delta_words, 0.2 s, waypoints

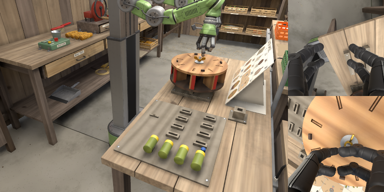R 314 389 1081, -14 96 -24, -8 23 97, 0, tips 1 -1 146, 18 12 113, -18 10 111, -18 -9 110. L 524 407 1707, -9 99 -10, 70 0 -72, 50, tips 18 33 147, 18 -33 147, -18 -33 146, -18 33 147. Base. Camera 1414, 1 52 86, 100 -1 0

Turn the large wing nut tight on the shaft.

R right 0 tipaway 0i500501498m500501498r500498499 L right 0 open 1t500500500m500500500r500500500 B500500500
